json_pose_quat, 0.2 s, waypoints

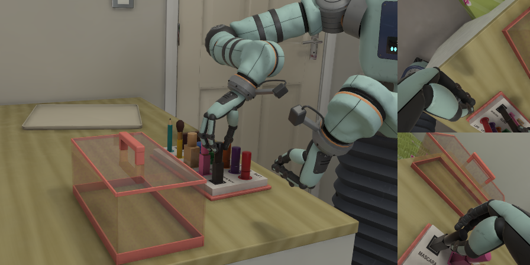R 502 -214 903, 0 0 -100, 95 -32 0, 17, tips 10 24 105, 20 52 105, 5 55 107. L 540 -35 916, -18 -95 -25, -2 -25 97, 0, tips 10 -33 104, 18 -38 104, 3 -42 105. Base. Camera 1196 425 1195, -68 -68 -27, -72 70 4
{"right": {"position": [0.502, -0.214, 0.903], "rotation": [0.001, 0.814, 0.581, -0.001], "gripper": 0.017, "thumb": [0.010, 0.024, 0.105], "index": [0.020, 0.052, 0.105], "middle": [0.005, 0.055, 0.107]}, "left": {"position": [0.540, -0.035, 0.916], "rotation": [0.609, 0.788, -0.063, -0.068], "gripper": 0.000, "thumb": [0.010, -0.033, 0.104], "index": [0.018, -0.038, 0.104], "middle": [0.003, -0.042, 0.105]}, "base": [0.000, 0.000, 0.000]}

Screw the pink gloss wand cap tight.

{"right": {"position": [0.501, -0.214, 0.915], "gripper": 0.030, "thumb": [0.011, 0.018, 0.105], "index": [0.020, 0.059, 0.105], "middle": [0.005, 0.061, 0.106]}, "left": {"thumb": [0.011, -0.036, 0.103], "index": [0.018, -0.040, 0.104], "middle": [0.003, -0.041, 0.104]}}
